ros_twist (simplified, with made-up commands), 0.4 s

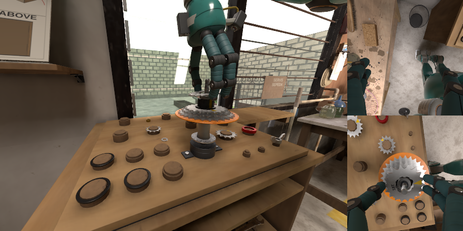R 365 -233 164, -7 -13 -99, -96 28 3, 70, tips 0 -45 146, 12 41 147, -12 41 147. L 301 367 361, 0 0 -100, 0 -100 0, 126, tips 0 75 145, 12 -74 147, -12 -74 147. Base. Head -30 16. Camera 180 -47 179, 83 -48 -27, -50 -87 0

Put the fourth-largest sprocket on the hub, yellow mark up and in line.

right_twist: {linear: {x: 0.001, y: 0.001, z: -0.006}, angular: {x: 0.00, y: 0.00, z: 0.00}}
right_gripper: {position: 0.055}
right_thumb: {thumb_x: 0.000, thumb_y: 0.000, thumb_z: 0.000}
right_index: {index_x: 0.000, index_y: 0.000, index_z: 0.000}
right_middle: {middle_x: 0.000, middle_y: 0.000, middle_z: 0.000}
left_twist: {linear: {x: 0.000, y: 0.000, z: 0.000}, angular: {x: 0.00, y: 0.00, z: 0.00}}
left_gripper: {position: 0.126}
left_thumb: {thumb_x: 0.000, thumb_y: 0.000, thumb_z: 0.000}
left_index: {index_x: 0.000, index_y: 0.000, index_z: 0.000}
left_middle: {middle_x: 0.000, middle_y: 0.000, middle_z: 0.000}
cmd_vel: {linear: {x: 0.000, y: 0.000}, angular: {z: 0.000}}
head: {pan: 0.00, tilt: 0.00}
